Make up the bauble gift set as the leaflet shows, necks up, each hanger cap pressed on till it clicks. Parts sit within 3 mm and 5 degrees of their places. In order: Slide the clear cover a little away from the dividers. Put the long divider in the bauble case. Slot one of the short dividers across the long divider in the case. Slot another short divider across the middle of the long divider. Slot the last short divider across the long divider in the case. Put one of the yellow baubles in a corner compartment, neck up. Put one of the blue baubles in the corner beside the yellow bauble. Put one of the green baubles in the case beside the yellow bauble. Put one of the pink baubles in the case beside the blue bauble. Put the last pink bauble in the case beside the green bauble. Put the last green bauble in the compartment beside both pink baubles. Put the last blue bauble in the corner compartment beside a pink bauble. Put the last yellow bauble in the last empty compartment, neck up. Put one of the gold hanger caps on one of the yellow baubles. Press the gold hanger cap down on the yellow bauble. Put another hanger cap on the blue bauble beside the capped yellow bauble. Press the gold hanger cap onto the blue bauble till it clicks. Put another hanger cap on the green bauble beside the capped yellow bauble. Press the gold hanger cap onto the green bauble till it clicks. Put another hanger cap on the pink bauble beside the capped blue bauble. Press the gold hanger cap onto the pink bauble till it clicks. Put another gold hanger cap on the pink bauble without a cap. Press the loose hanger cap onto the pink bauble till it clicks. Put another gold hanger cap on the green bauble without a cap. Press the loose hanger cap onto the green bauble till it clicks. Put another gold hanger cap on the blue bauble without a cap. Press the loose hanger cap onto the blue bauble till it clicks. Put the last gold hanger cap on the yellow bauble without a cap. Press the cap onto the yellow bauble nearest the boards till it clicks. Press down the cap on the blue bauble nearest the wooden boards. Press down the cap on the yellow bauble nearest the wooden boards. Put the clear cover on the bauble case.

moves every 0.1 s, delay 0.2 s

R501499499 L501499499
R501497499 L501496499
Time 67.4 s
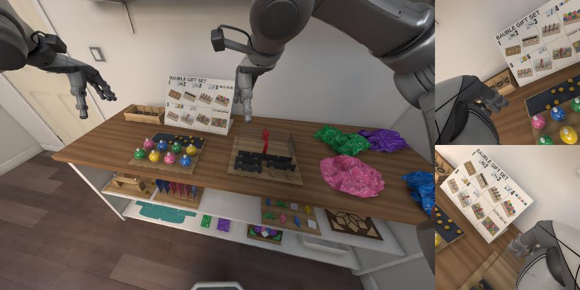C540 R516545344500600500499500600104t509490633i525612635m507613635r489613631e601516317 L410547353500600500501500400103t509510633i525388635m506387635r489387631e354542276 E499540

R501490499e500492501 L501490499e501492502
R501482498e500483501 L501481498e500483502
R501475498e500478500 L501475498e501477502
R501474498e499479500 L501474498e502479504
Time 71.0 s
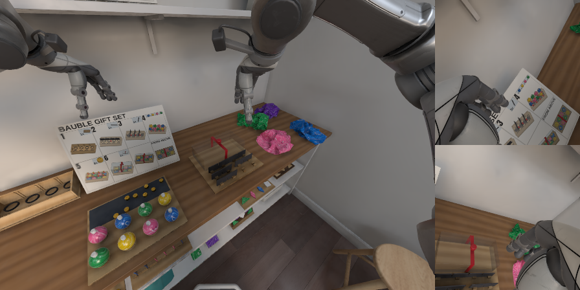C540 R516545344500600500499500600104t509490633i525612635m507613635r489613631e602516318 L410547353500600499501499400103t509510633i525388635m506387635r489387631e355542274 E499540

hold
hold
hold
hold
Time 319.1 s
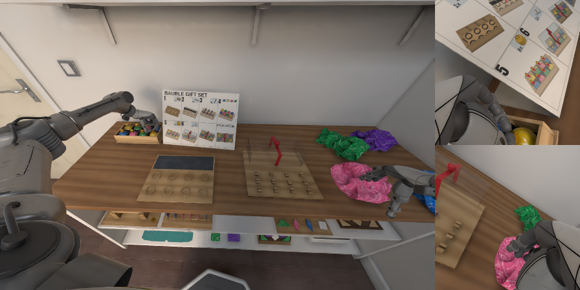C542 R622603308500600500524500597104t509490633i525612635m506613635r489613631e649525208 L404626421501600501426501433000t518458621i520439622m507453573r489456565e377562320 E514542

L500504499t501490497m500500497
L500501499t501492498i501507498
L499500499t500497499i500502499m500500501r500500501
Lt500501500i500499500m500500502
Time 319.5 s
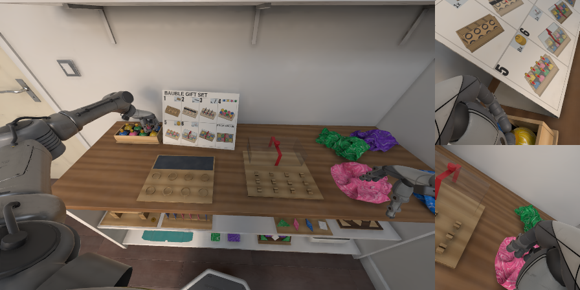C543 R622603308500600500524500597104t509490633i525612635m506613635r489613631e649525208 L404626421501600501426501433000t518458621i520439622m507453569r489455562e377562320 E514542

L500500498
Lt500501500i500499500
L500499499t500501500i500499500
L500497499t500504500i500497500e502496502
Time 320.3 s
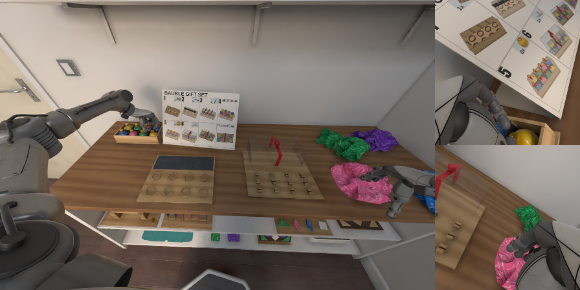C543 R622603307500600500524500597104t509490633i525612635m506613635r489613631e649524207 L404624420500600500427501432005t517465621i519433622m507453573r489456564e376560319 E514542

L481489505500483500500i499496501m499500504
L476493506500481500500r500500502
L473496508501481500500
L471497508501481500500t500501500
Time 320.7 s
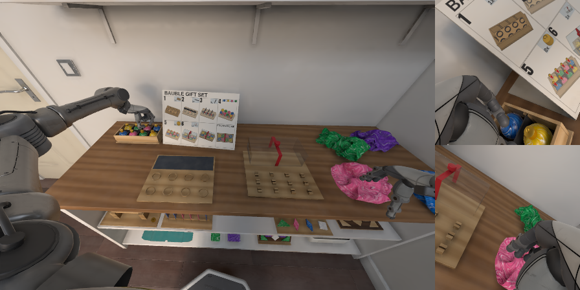C543 R622603307500600500524500597104t509490633i525612635m506613635r489613631e649524207 L397619422500600500443500418012t516469622i518429624m507453579r489456570e374556317 E514542

L470499508500481500500
L470499508500481500500
L470499509501481501500
L470499509501481501500e505499505
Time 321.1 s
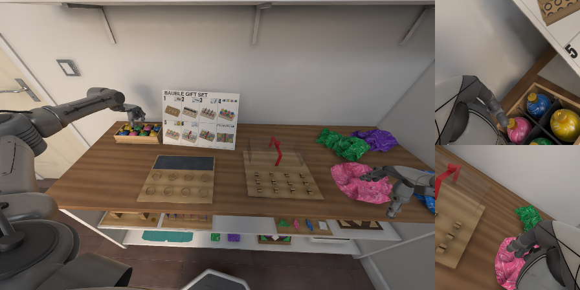C543 R622603307500600500524500597104t509490633i525612635m506613635r489613631e649524207 L384618426501600500469500405013t516470622i518428624m506453580r489456571e373555315 E514542

L470499508500481501500
L470500508500481501500
L471501508500481501500
L472501508500481501500
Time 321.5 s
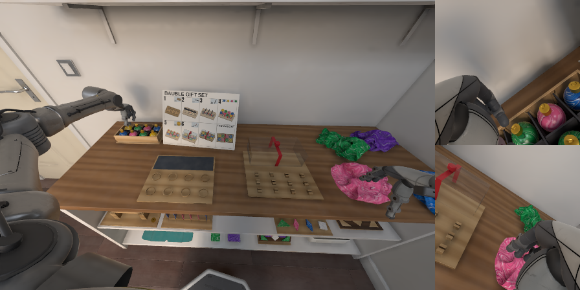C543 R622604307500600500524500597104t509490633i525612635m506613635r489613631e649524207 L371618430501600500497500400013t516470622i518428624m506453580r489456571e374555317 E514542

L475503507501482501500
L480505505501483501500
L487507503500487501500
L494507501500491501500
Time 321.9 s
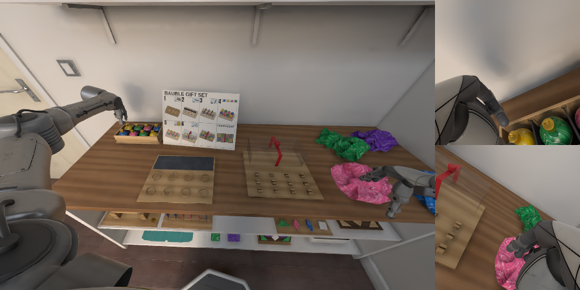C543 R622604307500600500524500597104t509490633i525612635m506613635r489613631e649524207 L360620434501600500524500403013t516470622i518428624m506453580r489456571e379558321 E514542

L498504500
hold
hold
hold
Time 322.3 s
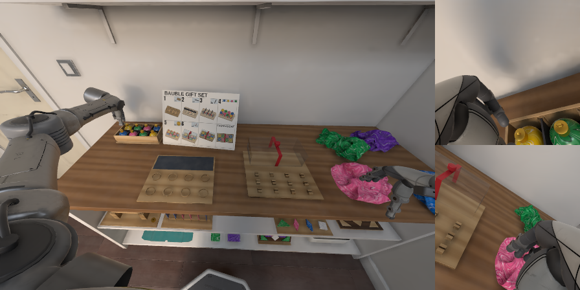C543 R622604307500600500524500597104t509490633i525612635m506613635r489613631e649524207 L357622435500600500535500406013t516470622i518428624m506453580r489456571e382560324 E514542

L503505501
L505511504500499500500t500499500i500502500
L504515503t501495500i501506500
L502514500
L500508498t501495500i501506499
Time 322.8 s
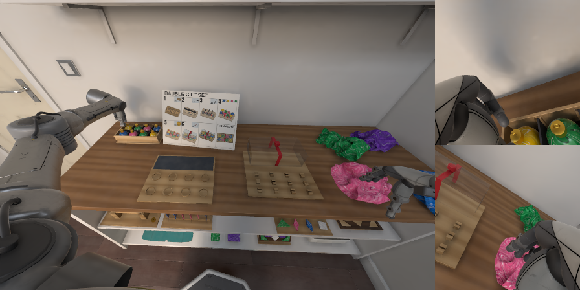C543 R622604307500600500524500597104t509490633i525612635m506613635r489613631e649524207 L358625436501600500535500406013t516470622i518429624m506453580r489456571e384562326 E514542

L501502498t501495500i501506499
Lt500499500i500503500
Lt500498499i500503499
L500498499t500495498i500505497m500500497r500500498
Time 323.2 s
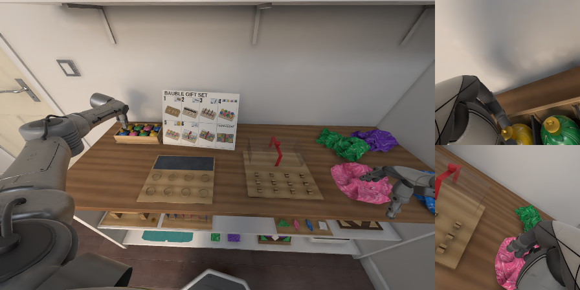C543 R622604307500600500524500597104t509490633i525612635m506613635r489613631e649524207 L358629436500600500536500407005t517465622i519434624m506453580r489456571e386565326 E514542

L500496499t501492498i501508496r500500497
L500493498t500493498m501500496r500500497
Lt500492498m500500497r500500497
L501497498t500493498m500500497r500500497
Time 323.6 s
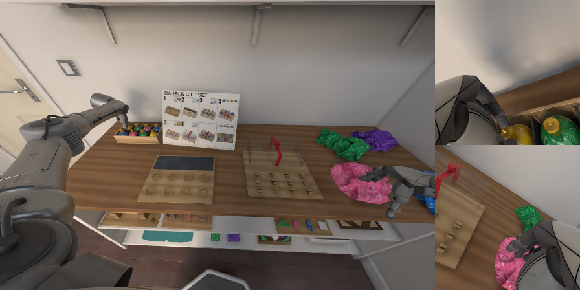C543 R622604307500600500524500597104t509490633i525612635m506613635r489613631e649524207 L358628436500600500536500407004t517465622i519436623m506453577r489456569e386564326 E514542

Lt500493498m500500497r500500497
Lt500493498m500500497r500500497
L501498498
L500492498t500493498m500500497r500499497
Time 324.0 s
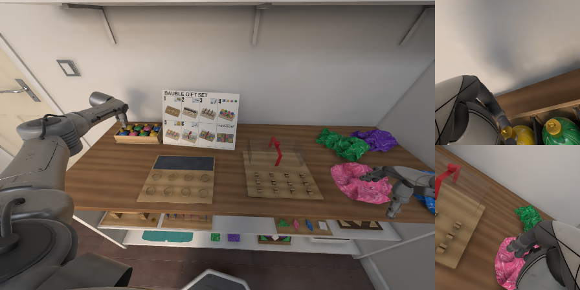C543 R622604307500600500524500597104t509490633i525612635m506613635r489613631e649524207 L358627436500600500536500407003t517464622i519436623m507453573r489456565e385564326 E514542

L499486497
L498487494
L496491492500501500500t500493498m500499498r500499498
L497496493
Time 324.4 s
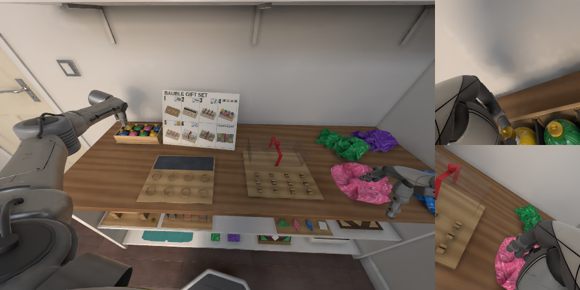C543 R622604307500600500524500597104t509490633i525612635m506613635r489613631e649524207 L358624436500600500536500407003t517464622i519436623m507453570r489455562e383562324 E514542

Lt500493498r500498499
Lt500493498m500499499
Lt500493498
L501499500t500493498
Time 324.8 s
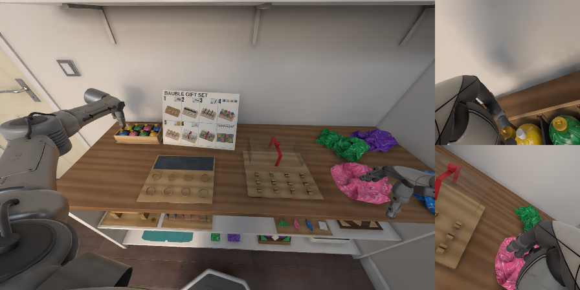C543 R622604307500600500524500597104t509490633i525612635m506613635r489613631e650524207 L357623434500600500535500406004t517464622i519436623m507452568r489454560e381561323 E514542

L503502503501500500500t500493498e508501505
L505506505502499500500t500493498
L504507503t500493498
L501507500501500501500t500493498
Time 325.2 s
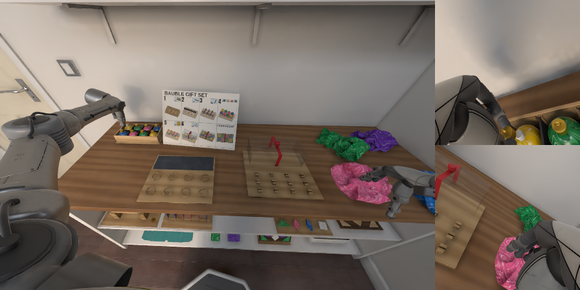C543 R622604307500600500524500597104t509490633i525612635m506613635r489613631e649524207 L358623435500600500535500406004t517464622i519436623m507451568r489453560e382561324 E514542

L500507499t500493498
L500507498t500494498i501505498
L501504498t500498499i500502499
L501501499t500501500i500499500
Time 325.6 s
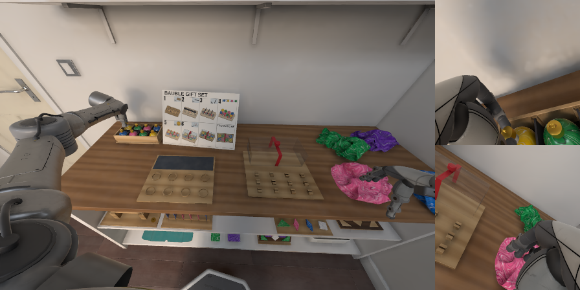C543 R622603307500600500524500597104t509490633i525612635m506613635r489613631e649524207 L358627436500600502535502406004t517464622i519436623m507451568r489453560e384563325 E514542

hold
Lt500501500i500499500
L500498498t500501500
Lt500502500i500498500
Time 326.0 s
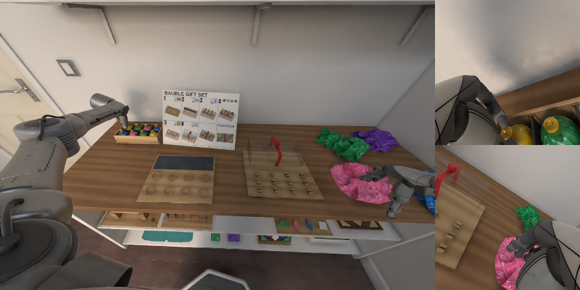C543 R622603307500600500524500597104t509490633i525612635m506613635r489613631e649524207 L358629436500600502535502406006t517466622i518434624m507451568r489453560e384564325 E514542

Lt500502500
Lm500500501
Li500498500m500501506r500502505
L500496499499500499500m500502508r500503507
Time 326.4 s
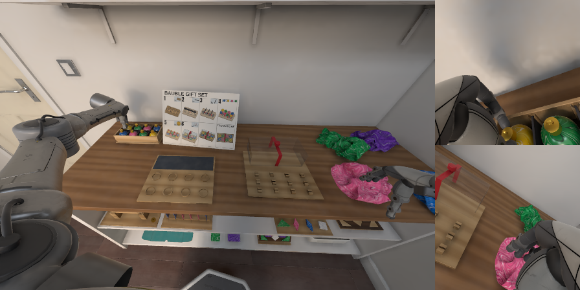C543 R622603307500600500524500597104t509490633i525612635m506613635r489613631e649524207 L358628436500600502535502406009t517467622i518433624m507451568r489453560e384564325 E514542

L500493500i499500500m500501509r500502508
L500491499499500500500t500497500i500505500m500500508r500501507
L500492498499500500500t500496500
L500494498t501496500i501505500
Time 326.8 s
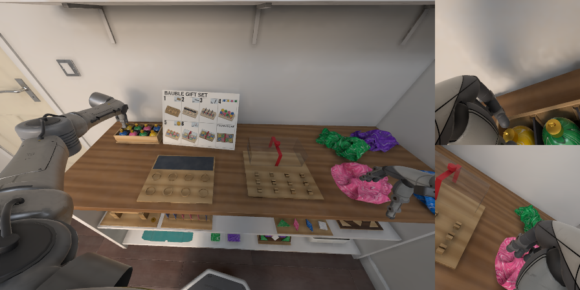C543 R622603307500600500524500597104t509490633i525612635m506613635r489613631e649524207 L358627436501600501535501406009t517468622i518431624m507453575r489456567e385563326 E514542

Lt501496500i501505500
L501498499t501496500i501505500
Lt500496500i500505500
L501500498t500496501i500505500
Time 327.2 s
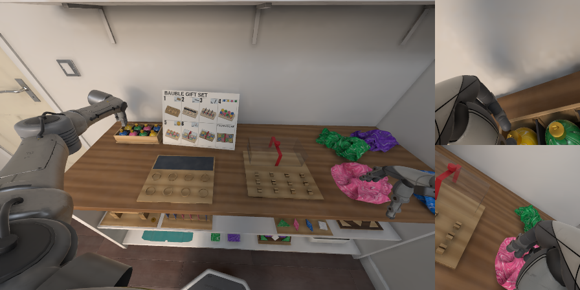C543 R622603307500600500524500597104t509490633i525612635m506613635r489613631e649524207 L358625436501600500535500406003t517464622i519437624m507453580r489456571e385562326 E514542

L500501498t500496501i500505500
L500503498t500499500i500501500
L501506498t500496498i501505497m500500499r500500499
L501509498m500500496r500500497
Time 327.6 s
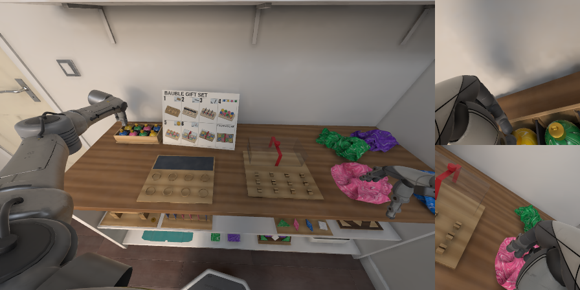C543 R621604307500600500524500597104t509490633i525612635m506613635r489613631e649524207 L358625437501600500535500406000t518460623i519441625m507453580r489456571e385562326 E514542

L500510498
L500509498t500497499m500500496r500500497
L501509498r500499497
hold
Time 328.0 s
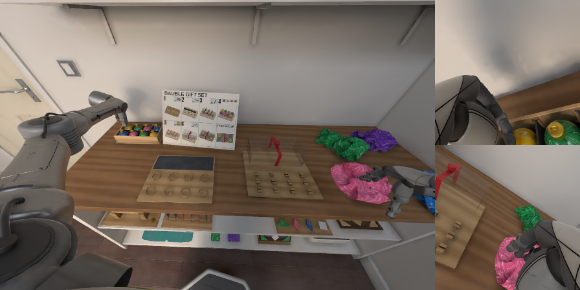C543 R621604308500600500524500597104t509490633i525612635m506613635r489613631e649524208 L358626437500600501535501406000t518459621i519441623m507453577r489456569e386563327 E514542

hold
L500505498
L500501498t500497500i501503499m500500499
L500500498t500499500i500501500
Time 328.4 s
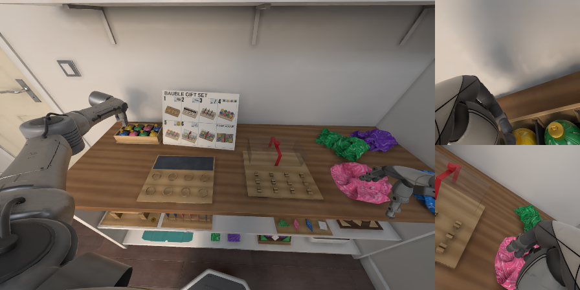C543 R621604308500600500524500597104t509490633i525612635m506613635r489613631e649525208 L358626437500600501535501406000t518459621i519441623m507453575r489455566e386564328 E514542

Lt500501500i500499500m500500501
L501500497m500500501
L501499497t500502500i500498500
L500499498t500502500
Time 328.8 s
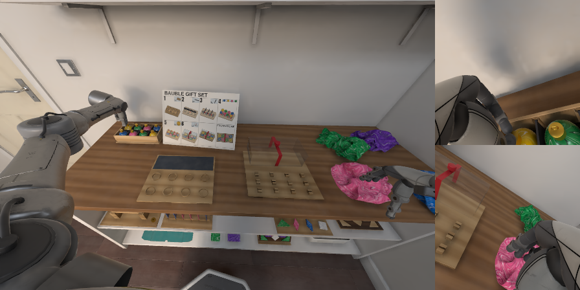C543 R622603307500600500524500597104t509490633i525612635m506613635r489613631e649524207 L358626437501600500535500406000t518460621i520441623m507453575r489455566e386563327 E514542

L500498499t499503500i499496500
Lt499507500i498490500m500500501r500501502
L501498498t498510500i498488500m500500502r500501503
L501501498i499491501m500500502r500501504
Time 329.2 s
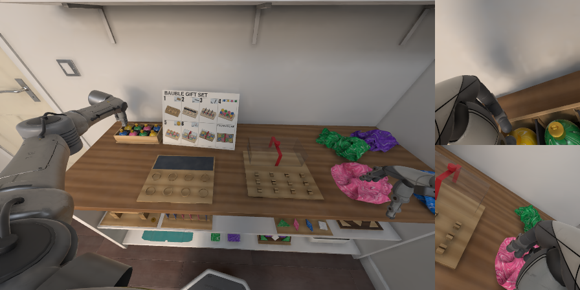C543 R622603307500600500524500597104t509490633i525612635m506613635r489613631e649524207 L358626437501600500535500406001t518463621i519438623m507453576r489455566e386563326 E514542

L501504497t500499501i500502501m499500504r500500504
L501506498i500504501
L501506498i501505500
Lt501495500i501506500
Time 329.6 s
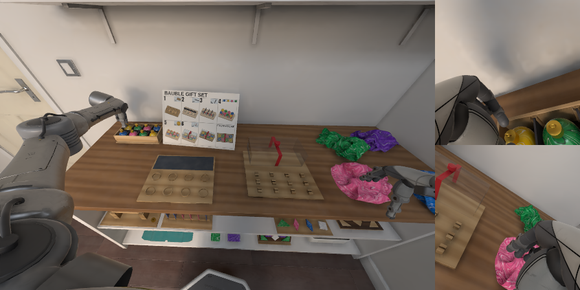C543 R622603307500600500524500597104t509490633i525612635m506613635r489613631e649524207 L358627436500600500535500406011t516469622i518430624m507453579r489456571e385563326 E514542

L500500498t501495500
Lt501495500i500506500
Lt500498499i500503498r500500499
Lt501495497i501506496m500500497r500500497
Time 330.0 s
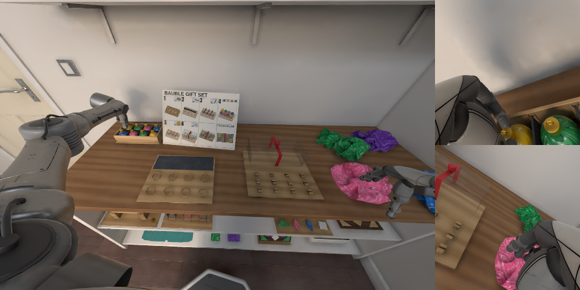C543 R622603307500600500524500597104t509490633i525612635m506613635r489613631e649524207 L358629436501600500535500406004t517464623i519434625m506453580r489456572e386564326 E514542

L501497498t501492497i502508495
L501495498t500492497m500500496r500500497
L500495498t501492498i501507497m500500497r500500497
Lt500492498m500500497r500500497
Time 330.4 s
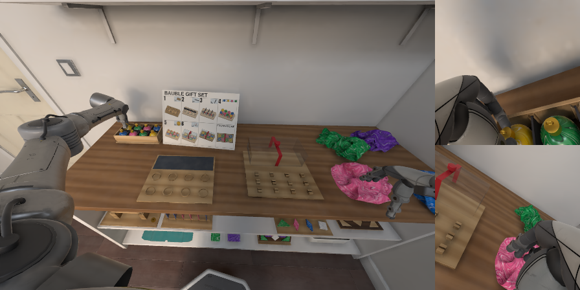C543 R622603307500600500524500597104t509490633i525612635m506613635r489613631e649524207 L358628436500600500535500406003t517464622i519436623m506453577r489456569e385564326 E514542

Lt500492498m501500497r500500497
Lt500495499i500505499m501500497r500500497
Lt500497499i500503499m500500497r500499497
L502501499t500497499m500499497
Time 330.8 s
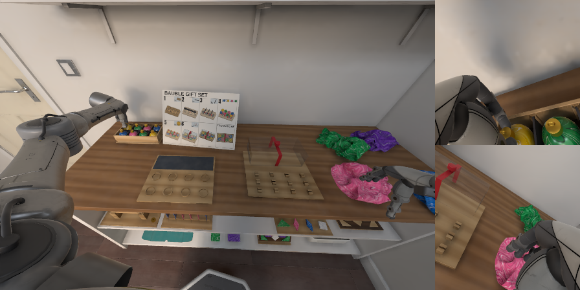C543 R622603307500600500524500597104t509490633i525612635m506613635r489613631e649524207 L358628436501600500535500406003t517464622i519435623m507453574r490456565e385564326 E514542

L502502499501500501500t500498499i501503498m500500499
L502502499t500499500i500501500m500500501r500500501
Lt500499500i500500501r500501501
L500500498t500501500i500499500
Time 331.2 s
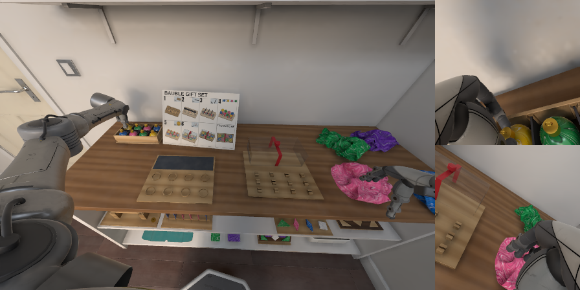C543 R622603307500600500524500597104t509490633i525612635m506613635r489613631e649524207 L359629436500600501535501406005t517465622i519435624m507453571r489455563e385564326 E514542

L500499498
Lt500501500i500499499
Lt499503500i499497500
Lt499506500i499494500m500500503r500500502
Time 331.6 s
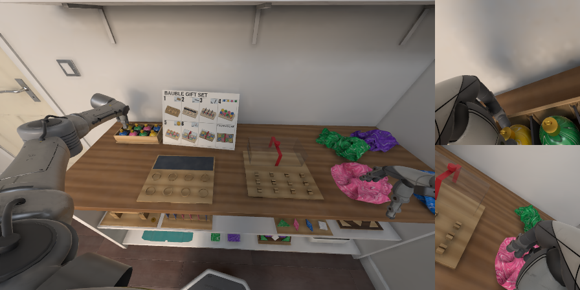C543 R622603307500600500524500597104t509490633i525612635m506613635r489613631e649524207 L359629436500600501535501406006t517466622i519433624m507453572r489456564e385565326 E514542

Lt499504500i499495500m500500505r500500505
L501494498i500498500m500500506r500500506
L501487498
L504482498500504500500m500500503r500500503
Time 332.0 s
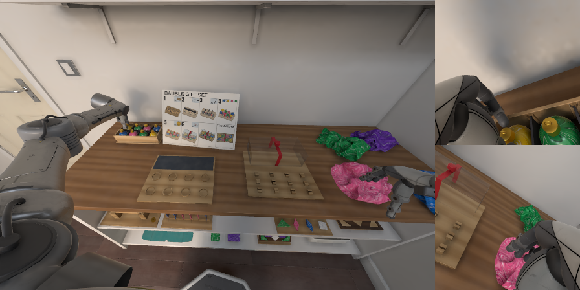C543 R622603307500600500524500597104t509490633i525612635m506613635r489613631e649524207 L359629436500600501535501406014t516470622i518428624m507453576r490456567e385565326 E514542

L511480498500509500500
L520483497500514500500e494488498
L528488497500517500500e495490498
L533492497500517500500e496494497
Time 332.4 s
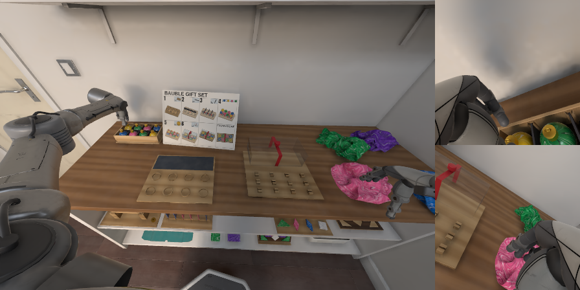C543 R622604307500600500524500597104t509490633i525612635m506613635r489613631e649524207 L362622436499600501527501404013t516470622i518428624m507453580r489456571e383561324 E514542

L537495497500517499500e498497499
L539496497499518499500
L540496497499518499500
L540498497500518499500
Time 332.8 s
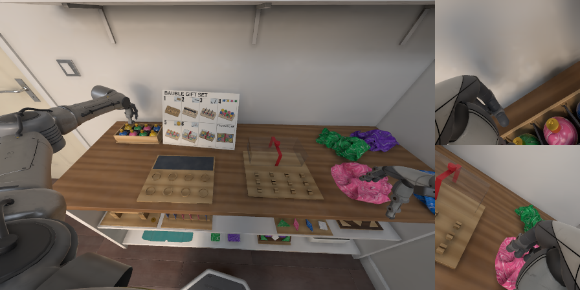C543 R622604307500600500524500597104t509490633i525612635m506613635r489613631e649524207 L377619436500600501501501400013t516470622i518428624m507453580r489456571e380557322 E514542

L539499497500518499500
L535501497499517500500
L531502497500516500500
L523504498500513499500
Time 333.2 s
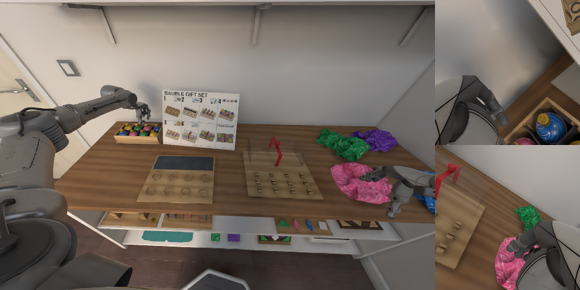C543 R622604307500600500524500597104t509490633i525612635m506613635r489613631e649524207 L393619435500600501474501403013t516470622i518428624m507453580r489456571e380558323 E514542

L513506498499509499500
L505505499500505499500
hold
L500499498500500500500
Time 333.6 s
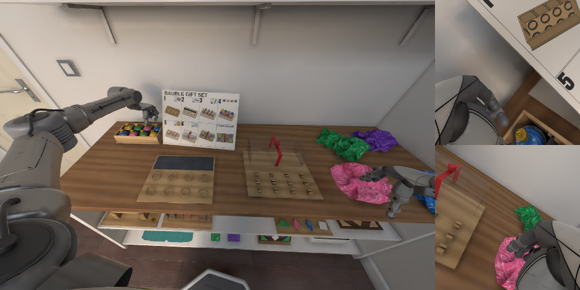C543 R621604307500600500524500597104t509490633i525612635m506613635r489613631e649524207 L402622435500600500458500409013t516470622i518428624m507453580r489456571e384560325 E514542

hold
hold
L502502500
L505506500
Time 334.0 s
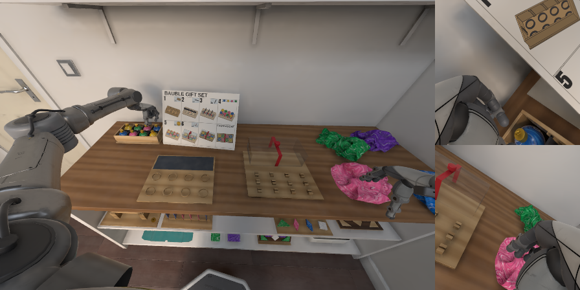C543 R621604307500600500524500597104t509490633i525612635m506613635r489613631e649524207 L402622434500600500457500410013t516470622i518428624m507453580r489456571e384560325 E514542

L505509500
L503511500t500499500i500501500
L502511499t500496500i500504500
L501511499t501495500i501506500
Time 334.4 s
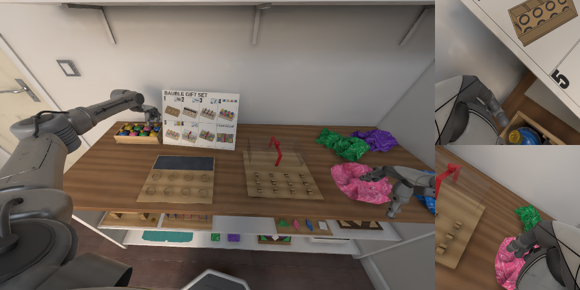C543 R621604307500600500524500597104t509490633i525612635m506613635r489613631e649524207 L403625435500600500457500410013t516470622i518428624m507453580r489456571e385562326 E514542

L500507499t501495500i501506500
L500502499t501495500i501506500
Lt501495500i500503500
Lt500497499i500503498
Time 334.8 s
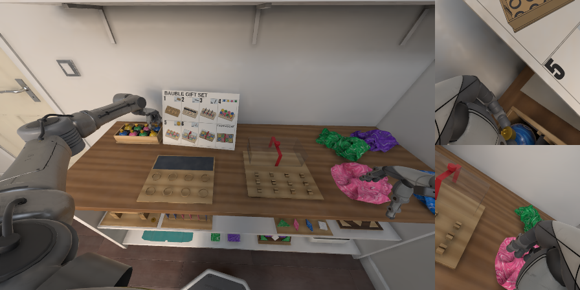C543 R621604307500600500524500597104t509490633i525612635m506613635r489613631e649524207 L404629435500600500458500409006t517466622i519434624m507453580r489456571e386564326 E514542

Lt501495498i501506497m500500498r500500498
L500498499t500493497i501509495m500500496r500500497
L500495499t500493497r500500497
Lt500492498m500500497r500500497
